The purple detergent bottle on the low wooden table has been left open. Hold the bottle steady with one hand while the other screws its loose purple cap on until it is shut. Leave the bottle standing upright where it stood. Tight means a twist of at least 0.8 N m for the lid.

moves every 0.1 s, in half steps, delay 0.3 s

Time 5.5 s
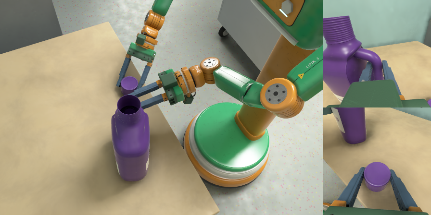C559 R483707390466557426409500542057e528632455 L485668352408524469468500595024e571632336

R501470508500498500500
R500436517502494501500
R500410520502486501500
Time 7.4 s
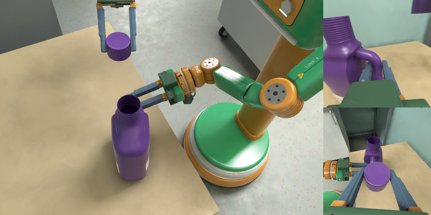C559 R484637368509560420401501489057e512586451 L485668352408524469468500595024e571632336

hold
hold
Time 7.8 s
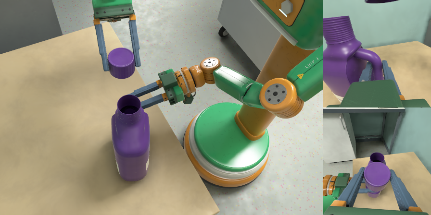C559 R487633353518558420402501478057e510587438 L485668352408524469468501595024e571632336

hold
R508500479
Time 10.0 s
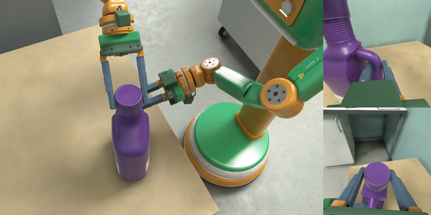C559 R492637332518557420402500479057e512592419 L485668352408524469468501595024e571632336

R504514501
R504526501
R503530500
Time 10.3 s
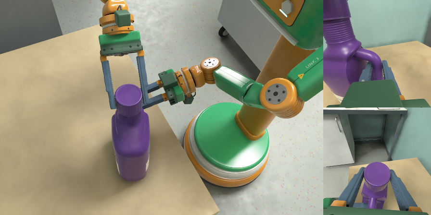C559 R492637333518557420402500478057e512592420 L485668352408524469468501595024e571632336

R502528501
R503520502
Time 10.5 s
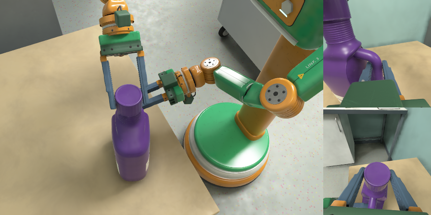C559 R492638333518557420402500478057e512593420 L485668352408524469468501595024e571632336

R503512502502504501500
R500508500502520501500
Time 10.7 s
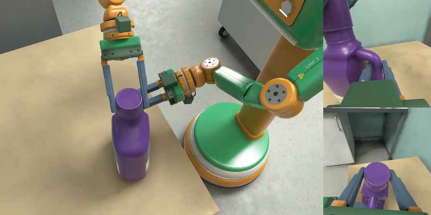C559 R492641332518557420402500478057e513595419 L485668352408524469468501595024e571632336

R498504499500538500500
R498500499499560502500
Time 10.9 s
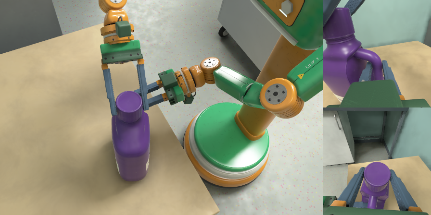C559 R492644333518557420402500478057e513597419 L485668352408524469468501595024e571632336

R497500498500578500500
R494498501498590499500e554408420
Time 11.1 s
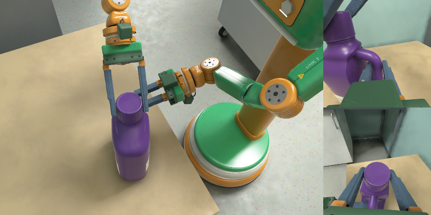C559 R491645332513558420401500485057e512595421 L486668352408524469468500595024e571632336

R489496505498596499500e567446405
R488496509500596500500e561490413
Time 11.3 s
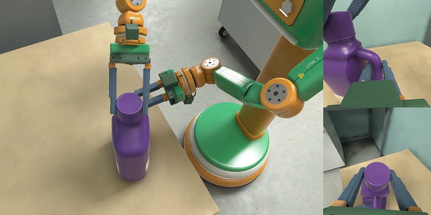C559 R491645332495558418400500506057e511589423 L486668352408523468468500595024e571632336

R493498512500588503500e545526429
R498498513502570501500e528544448
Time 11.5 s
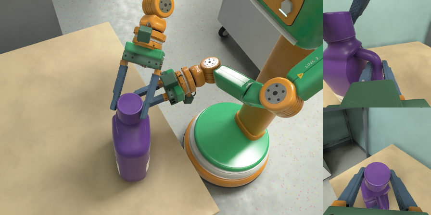C559 R490645332469557424407500538057e517578415 L486668352408523467466500594024e571632337

R502500511500548500522e514548468
R502500507501508498500e485526507
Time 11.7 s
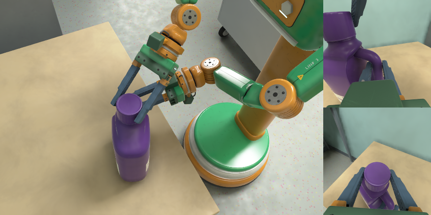C559 R488645333444557440427500568057e524576406 L486668352408523468467500594024e571632336

R504502501501470498500e455512544
R504502495500440500500
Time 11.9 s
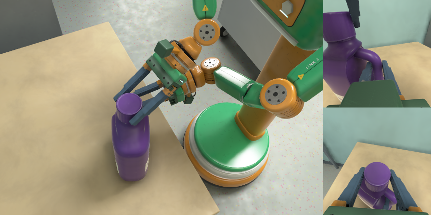C559 R488645334430557458448500586057e527580400 L486668352408523469468500595024e571632337

R506500492500420500500
R511500491498406499500
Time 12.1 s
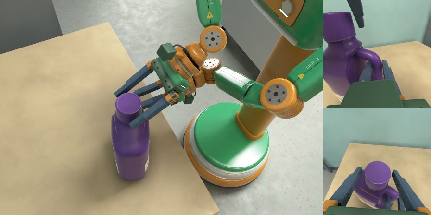C559 R488645334427557462454500589079e526583400 L486668352408524469468500595024e571632336

R515500493498402499500
R512500497500404500500
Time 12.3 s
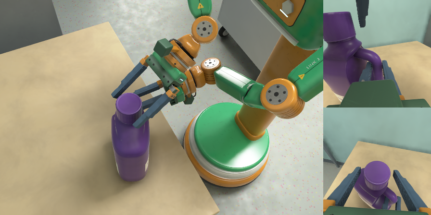C559 R488645334436557448437500578079e520583407 L486668352408524469468500595024e571632336

R514498498500412500500
R514498501500428500500
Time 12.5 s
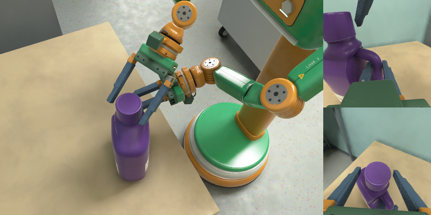C559 R489645332457557430415500552079e515582416 L486668352408524469468500595024e571632336

R512500504500450500460e503558472
R508502503501490498460e498528503
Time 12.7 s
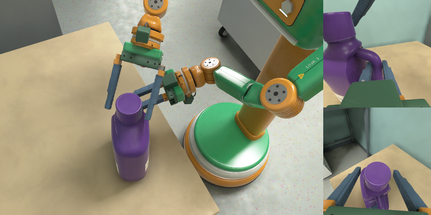C559 R490645332484557419402500519079e513584421 L486668352408524469468500595024e571632336

R500502503501530498460e493480527
R497496498498560499460
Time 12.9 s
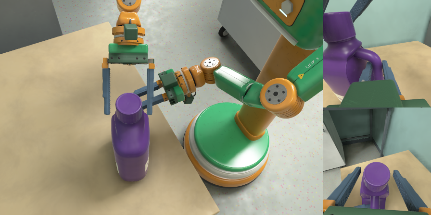C559 R491645332507557418400499491079e513589419 L486668352408524469468500595024e571632336

R496494499498580499490
R494494501497592500490e527446456
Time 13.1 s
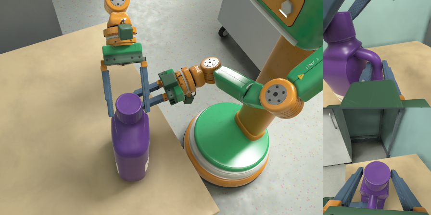C559 R491646332513558419401500485057e512593419 L486668352408524469468500595024e571632336

R491494506497598500490e533480435
R493494510500596500500e531520431
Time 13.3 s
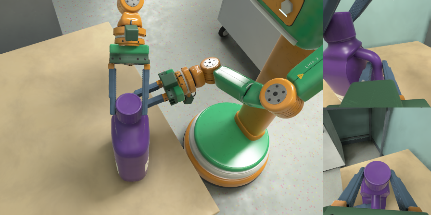C559 R491646332496558418400500505056e512587422 L486668352408524468468500595024e571632336

R496496512500586500500e535540429
R501496513500570500500e536544437
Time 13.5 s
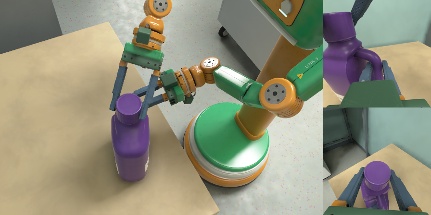C559 R489646332469557424408500538056e515581418 L486668352408523468467500594024e571632337

R503496510500548500522e529542454
R505496506501508498500e498516499
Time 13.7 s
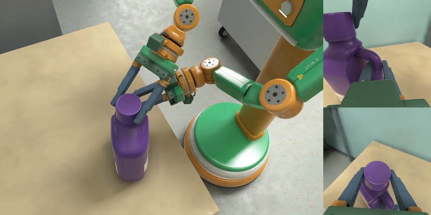C559 R488646333444557440427500569056e518582410 L486668352408523468467500594024e571632336

R504500501501470498500
R502502494498440499500
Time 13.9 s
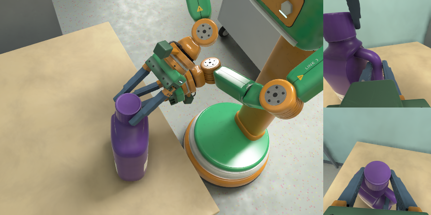C559 R488646334430557458448500586056e522587403 L486668352408523469468500595024e571632336

R506502492500420497500
R512502494500410497500
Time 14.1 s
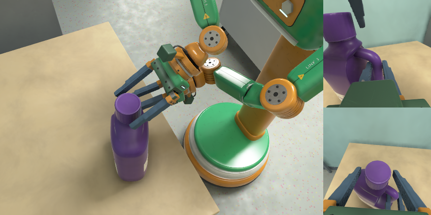C559 R488645334427557462454500589078e523589402 L486668352408524469469500595024e571632336

R514502495498404499500
R512500497498406499500
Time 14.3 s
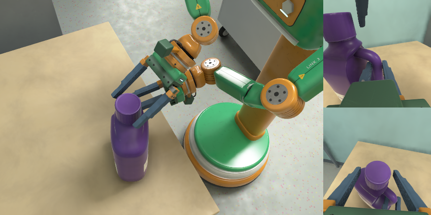C559 R488645333436557448437500578078e518587409 L486668352408524469469500595024e571632336

R512496497497412500500
R515494496499426502500e508534469
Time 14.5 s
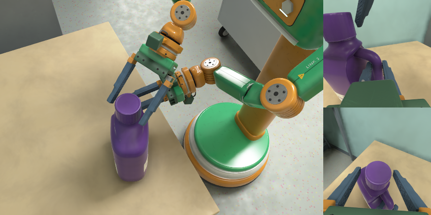C559 R489645333457558431415500553078e513586418 L486668352408524469468500595024e571632336

R516498502500446500460e506554468
R508504506501488498460e498524499
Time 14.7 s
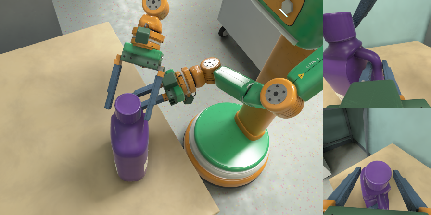C559 R490646332483557420402500521078e512585422 L486668352408524469468500595024e571632336

R502500501501526498460e492484524
R497496498500558500500
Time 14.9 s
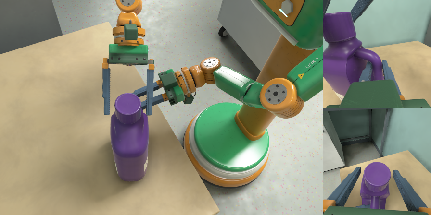C559 R491645332506557418400499492078e513588419 L486668352408524469468500595024e571632336

R493496500500578500500
R491498506500590500460e513470479
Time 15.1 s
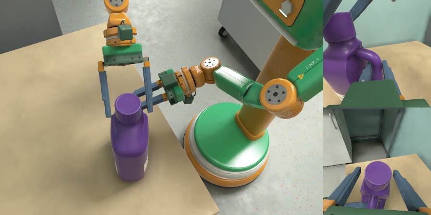C559 R491646332513557419401500484078e513591418 L486668352408524469468500595024e571632336

R491500508500598500490e523490448
R495500511502596501490e537508418
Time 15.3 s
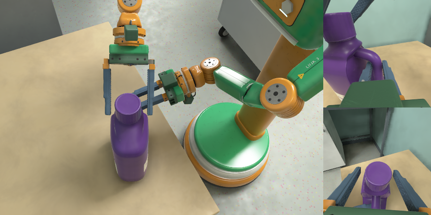C559 R491646332497557418400500504072e512587421 L485668352408524469468500595024e571632336

R496500512502588501490
R499500512500570500500e544528430
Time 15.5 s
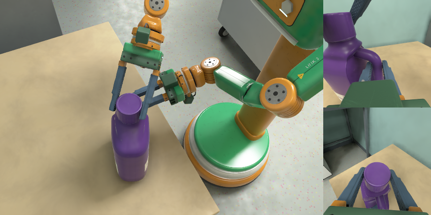C559 R489645332470557423407500537057e514583420 L486668352408524468467500594024e571632337

R502500511501554498500e535538449
R504500508501532498500e521530471
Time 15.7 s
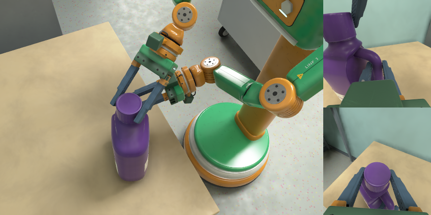C559 R488645333445557439426500568057e517583411 L486668352408523468467500594024e571632337

hold
hold
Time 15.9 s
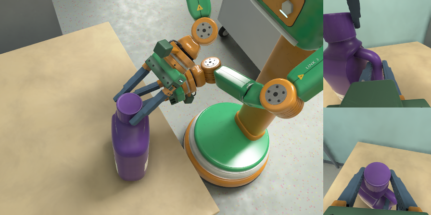C559 R488646334430557456447500585057e522586403 L486668352408524469468500595024e571632337

hold
R504500501504480498522
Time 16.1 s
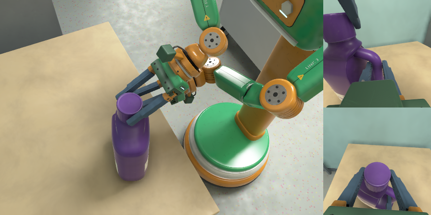C559 R488646334425557466459501591057e525590400 L486668352408524469468500595024e571632337

R504500498503458500500
R505500496501438498500
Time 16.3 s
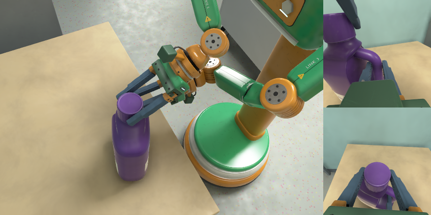C559 R488645334425556466460501591057e525590400 L486668352408524469468500595024e571632337

R508502496504420498500
R512502494503406500500
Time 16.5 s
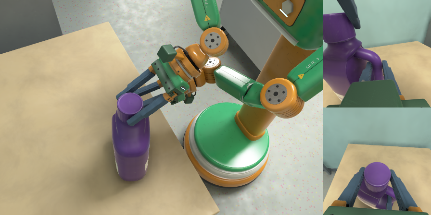C559 R488645334427557463455501589057e523589401 L486668352408524469468500595024e571632337

R514502495500402500500
R512500497500404500500
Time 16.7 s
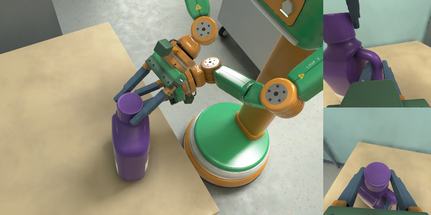C559 R488645333436557448437501578057e518587409 L486668352408524469468501595024e571632336

R513496499500412500500
R513494499500428500500e506538468
